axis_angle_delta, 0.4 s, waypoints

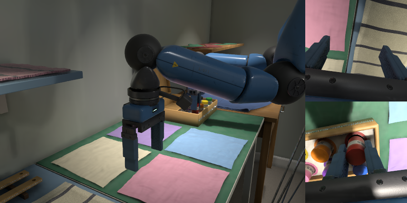R 542 -159 87, 0 0 -100, 0 100 0, 33. L 412 485 166, 0 0 -100, 0 100 0, 94. Base. Camera 146 886 426, 50 -82 -27, -85 -52 -1

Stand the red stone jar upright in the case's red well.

right position: 0.0 0.0 -1.0; rotation: 1.00 0.02 0.00 0.5; gripper: 3.0
left position: 0.0 0.0 0.0
base: 0.0 0.0 0.0
